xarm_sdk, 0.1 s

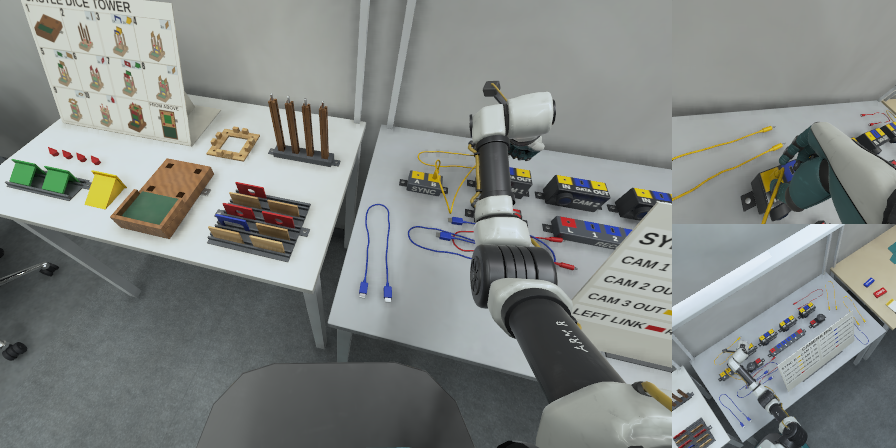R 665 -423 880, 18 11 -98, 50 -86 0, 11, tips 15 28 124, 15 65 125, 6 43 74, -10 40 66, -21 39 60. Base. Head -1 51. Camera 100 -5 1395, 57 0 -82, -1 -100 0
arm.set_servo_cartesian([665.3, -422.8, 879.8, -179.9, -12.1, 30.1])
arm.set_gripper_position(97)
arm.move_thumb(14.9, 28.5, 124.1)
arm.move_index(15.3, 65.5, 125.5)
arm.move_middle(6.0, 43.3, 74.1)
arm.move_ring(-9.7, 40.1, 65.5)
arm.move_little(-21.0, 39.4, 59.8)
base.move(0.0, 0.0, 0.0)
head.move(-0.5, 51.2)

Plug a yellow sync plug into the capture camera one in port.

arm.set_servo_cartesian([665.3, -422.9, 879.1, -179.9, -12.1, 30.1])
arm.set_gripper_position(46)
arm.move_thumb(14.9, 32.5, 124.1)
arm.move_index(15.3, 60.5, 125.5)
arm.move_middle(6.0, 43.9, 74.5)
arm.move_ring(-9.7, 40.2, 65.7)
arm.move_little(-20.7, 39.4, 59.8)
